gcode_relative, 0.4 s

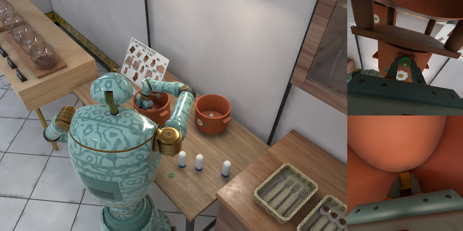R 451 55 170, -28 20 -94, -57 -82 0, 25. L 412 82 145, 82 -56 12, 56 83 0, 31. Base. Camera -667 -493 1429, 66 20 -72, 28 -96 -1

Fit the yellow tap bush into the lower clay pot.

T1 G91 G1 X0.0 Y0.0 Z0.0 A0.0 B0.0 C0.0 S14.7
T2 G91 G1 X0.7 Y0.3 Z-0.2 A0.0 B0.0 C0.0 S43.8
